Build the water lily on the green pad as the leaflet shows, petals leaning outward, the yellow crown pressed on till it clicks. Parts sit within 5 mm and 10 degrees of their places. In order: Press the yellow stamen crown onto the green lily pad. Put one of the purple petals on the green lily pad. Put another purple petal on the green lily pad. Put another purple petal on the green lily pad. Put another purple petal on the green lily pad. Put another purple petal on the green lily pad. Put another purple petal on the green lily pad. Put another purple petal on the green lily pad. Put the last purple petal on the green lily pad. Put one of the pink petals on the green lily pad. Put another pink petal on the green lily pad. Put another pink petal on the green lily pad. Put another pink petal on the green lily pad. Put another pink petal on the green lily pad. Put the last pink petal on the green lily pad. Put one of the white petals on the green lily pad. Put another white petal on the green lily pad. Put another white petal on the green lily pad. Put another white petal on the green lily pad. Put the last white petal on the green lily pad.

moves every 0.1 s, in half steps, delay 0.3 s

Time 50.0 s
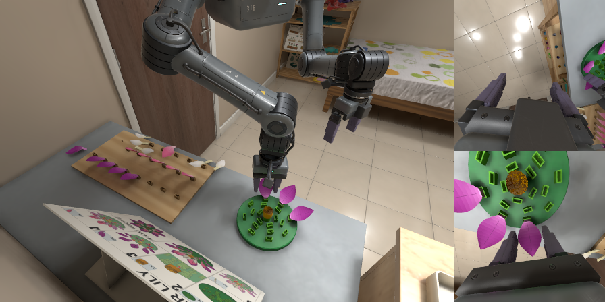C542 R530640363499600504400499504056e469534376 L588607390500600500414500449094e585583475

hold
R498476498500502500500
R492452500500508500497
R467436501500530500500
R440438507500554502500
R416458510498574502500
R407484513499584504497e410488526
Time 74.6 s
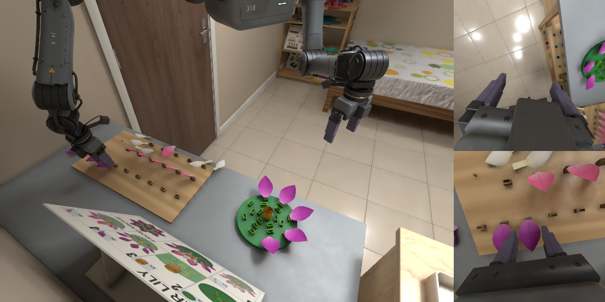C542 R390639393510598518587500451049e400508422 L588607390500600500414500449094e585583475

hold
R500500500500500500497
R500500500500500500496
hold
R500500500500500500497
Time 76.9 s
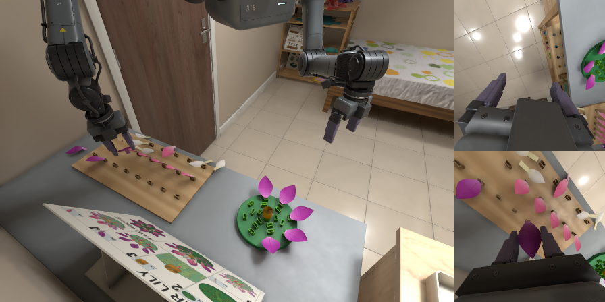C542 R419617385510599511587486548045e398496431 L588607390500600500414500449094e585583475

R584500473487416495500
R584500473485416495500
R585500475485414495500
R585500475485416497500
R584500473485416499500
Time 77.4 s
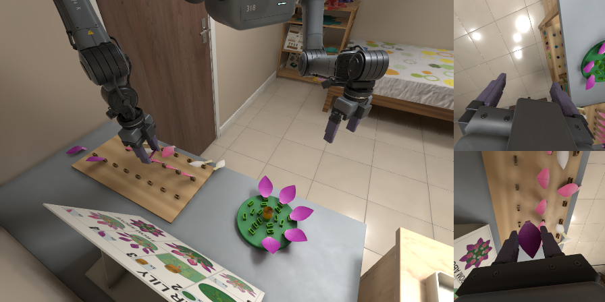C542 R443617378510599505523493597045e401501422 L588607390500600500414500449094e585583475

R584500473485414499500
R584500473485414499500
R585500475486416501500
R585500475486416503500
R584500473486414503500e544542451
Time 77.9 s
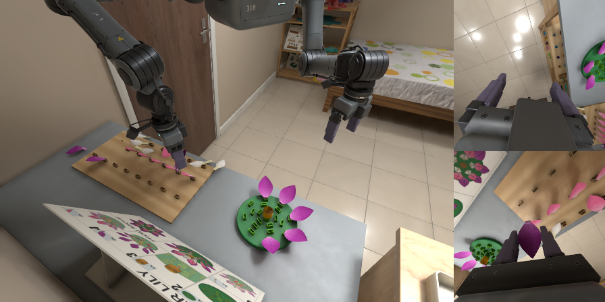C542 R466617371510599499445506583045e406511411 L588607390500600500414500449094e585583475

R584500473486414503500e550536450
R584500473485416505500
R583502476485416505500
R585502475485416505500
R582514474485416507500
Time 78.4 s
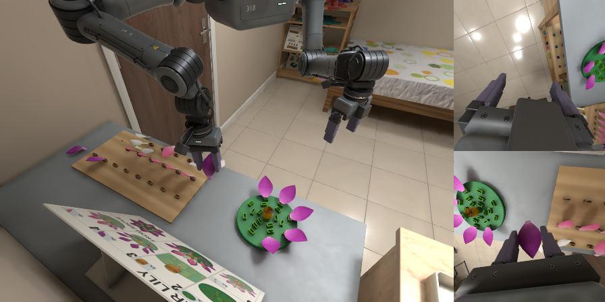C542 R489617364510599495402511515045e418524398 L588607390500600500414500449094e585583475

R576532475488422509500
R558552483489442507500
R535564490493464504500
R514558497496484501500
R502542500
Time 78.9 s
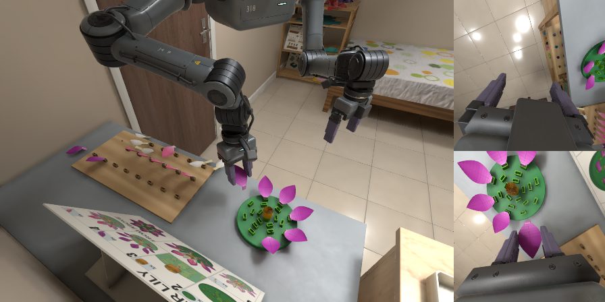C542 R511622358510599489418502442045e436533387 L588607390500600500414500449094e585583475

R500524498500500500500
R500512500
R500506500
hold
R500502500
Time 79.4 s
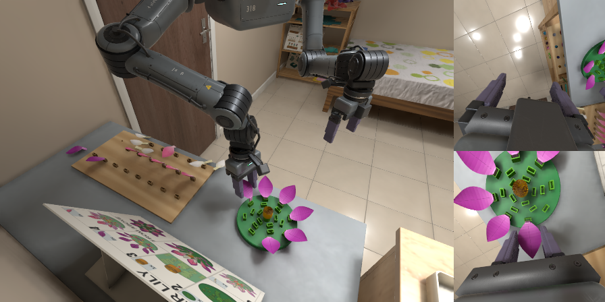C542 R514634357510599488426500433045e442540386 L588607390500600500414500449094e585583475

hold
hold
hold
R500506500502498500500
R500512500
R500514500502500502500
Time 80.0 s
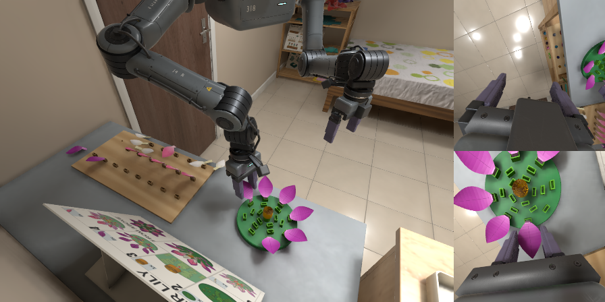C542 R515635357510599488426500433045e442540386 L588607390500600500414500449094e585583475

R500516500
R500518500
R498516500
R498510500
R500504500
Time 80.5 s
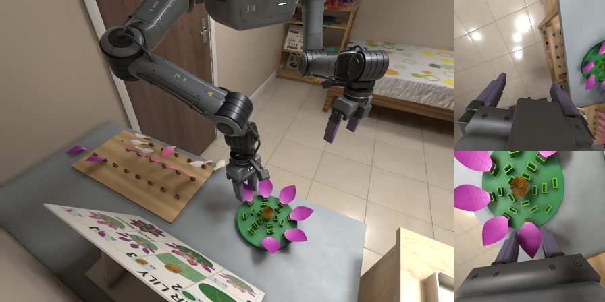C542 R515638357510599490426500433045e443541386 L588607390500600500414500449094e585583475

hold
hold
R500500500500500500511
hold
hold
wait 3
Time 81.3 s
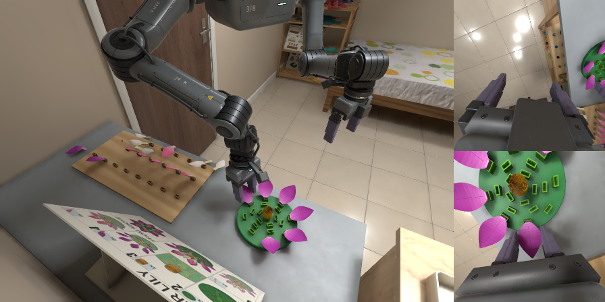C542 R514640357509599490426500433045e443542386 L588607390500600500414500449094e585583475

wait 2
R498478502
R497454505
R495438503
R495432503e485464495
R498440502
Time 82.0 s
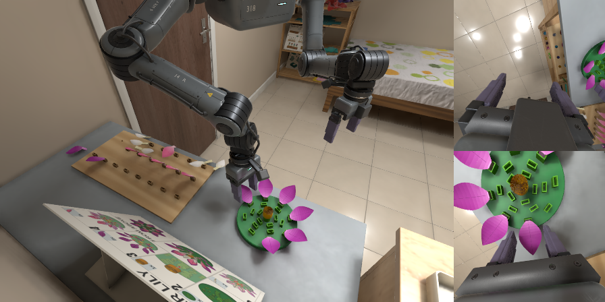C542 R514636357510599490426500433056e443542386 L588607390500600500414500449094e585583475

R500456500
R500478500
hold
hold
hold
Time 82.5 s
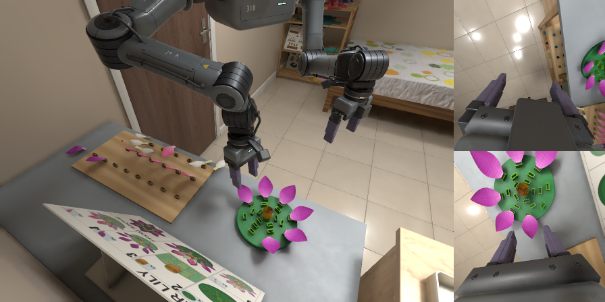C542 R513622358510599490426500433056e439534385 L588607390500600500414500449094e585583475

B496498500
B486492499
B473484498
B462478498
B459476498
B464479499
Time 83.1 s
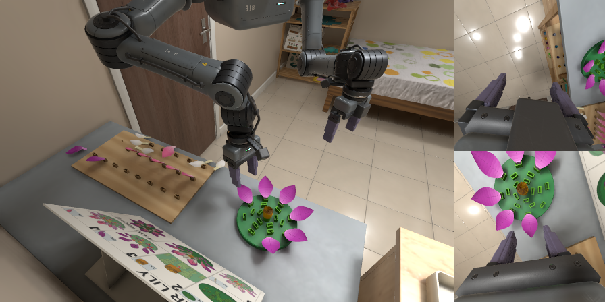C542 R512621359510599490426500433056e437534386 L587607391500600500414500449094e582583476

B475486499
B489494500
hold
hold
hold
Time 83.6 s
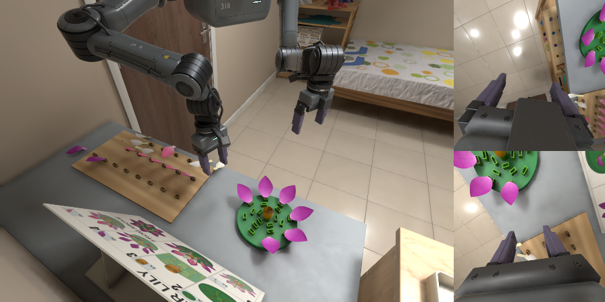C542 R490622370509599490425500433056e417534398 L565607402500600500414500449094e563583487

hold
hold
R500500500
hold
hold
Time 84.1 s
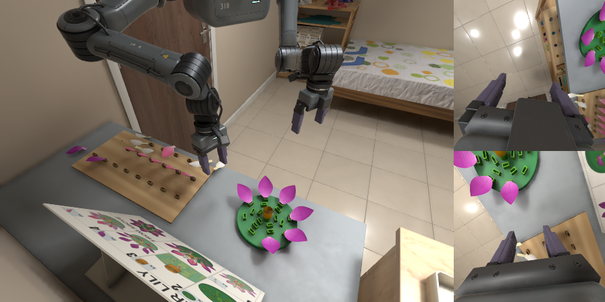C542 R491621370509599490425500433056e417534398 L566607402500600500414500449094e563583487

hold
R486500503502516498503
R469502509505534497500
R450504513509552496500
R436506516511568493500
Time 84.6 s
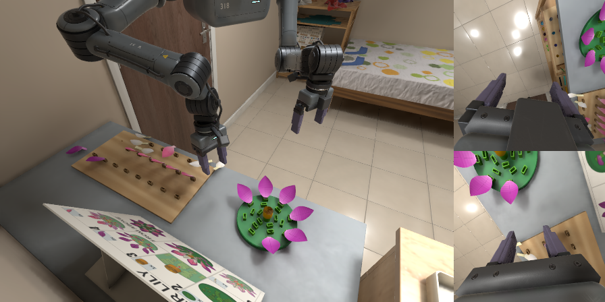C542 R491621370509599490425500433056e417534398 L566607402500600500414500449094e563583487

R426504518513578493500
R423506521513584495500
R423506521513586495500
R423506521513586495500
R420504520516586497500
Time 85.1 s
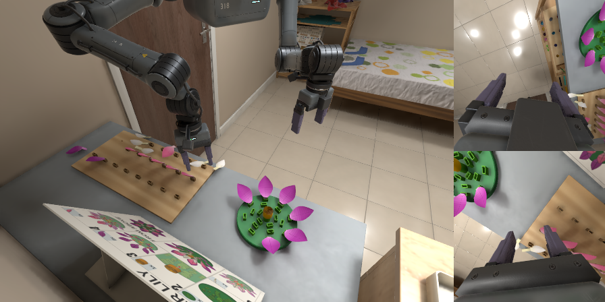C542 R476622374510599493402508481059e405531404 L566607402500600500414500449094e563583487

R420504520516586498500
R420506520514586499500
R423506521514584499500
R421504522515584501500
R422504519513586503500
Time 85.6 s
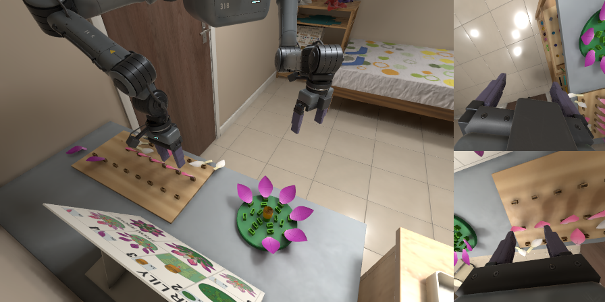C542 R455624379510600499421508560059e392523415 L566607402500600500414500449094e563583487

R422506519513586503500
R420506520515586503500
R421504522515586503500
R422504519513586505500
R422506519514586507500e485480526
